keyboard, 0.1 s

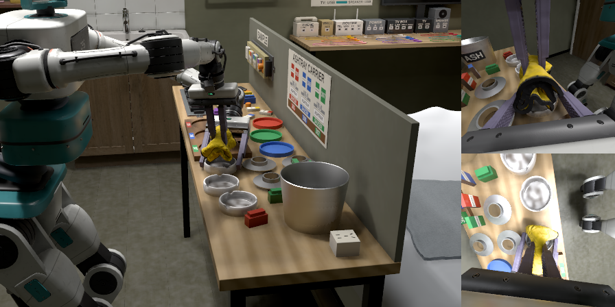R -33 517 1416, 10 99 8, -98 8 19, 17. L -31 585 1417, -16 50 -85, -98 0 19, 96. Base. Camera 606, 0 36 93, 100 0 0

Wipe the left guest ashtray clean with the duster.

R> f14 x8 L> x10
